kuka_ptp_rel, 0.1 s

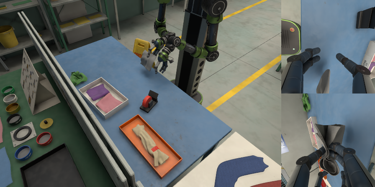R joints -63 -23 131 -85 -64 -108, 403 -20 151, 80 0 -59, -59 0 -80, 0, tips 0 -10 146, 12 4 148, -12 5 147. L joints -26 -17 139 -27 -70 -154, 428 129 107, 30 2 -95, 95 6 30, 40, tips 0 29 145, 12 -28 147, -12 -28 146. Torso joints 578. Base. Camera 1140 888 944, -40 -57 -72, -80 60 -3

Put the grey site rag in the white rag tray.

R: PTP_REL {A1 3.38, A2 1.78, A3 0.33, A4 3.78, A5 2.26, A6 -3.57}
L: GRIP(40.6)
